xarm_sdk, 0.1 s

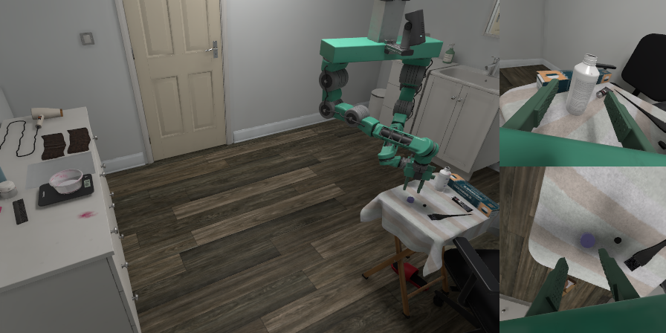R 489 28 735, -1 0 -100, 56 83 -1, 52. L 390 221 748, 62 78 -10, 78 -63 1, 80. Base. Camera 1577 -1003 1704, -82 16 -55, 19 98 0
right.set_servo_cartesian([489.4, 27.7, 735.2, -179.7, -0.3, 146.2])
right.set_gripper_position(428)
left.set_servo_cartesian([389.8, 221.1, 747.8, 176.7, -84.5, 54.5])
left.set_gripper_position(652)
base.move(0.0, 0.0, 0.0)

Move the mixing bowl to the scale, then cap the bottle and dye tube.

right.set_servo_cartesian([486.3, 43.6, 725.2, -179.8, 0.2, 151.7])
left.set_servo_cartesian([390.0, 220.8, 747.5, 180.0, -84.9, 50.7])
